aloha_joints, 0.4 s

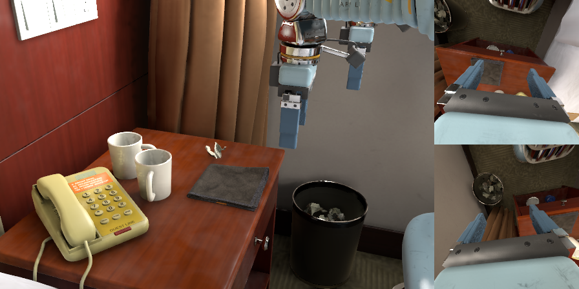R joints 3 -9 2 106 -20 83 2, 360 -323 707, 0 0 -100, 0 100 0, 94. L joints -35 24 3 84 -17 84 41, 451 7 701, 0 0 -100, 0 100 0, 94. Torso joints 170. Camera 364 702 1007, 28 -85 -44, -95 -32 1
[-0.608, 0.426, 0.049, 1.474, -0.298, 1.465, 0.719, 1.00, 0.049, -0.164, 0.036, 1.854, -0.346, 1.454, 0.028, 1.00, 0.170]

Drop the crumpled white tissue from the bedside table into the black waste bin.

[-0.607, 0.428, 0.048, 1.473, -0.298, 1.466, 0.718, 1.00, 0.045, -0.109, 0.050, 1.821, -0.346, 1.440, 0.087, 0.91, 0.170]
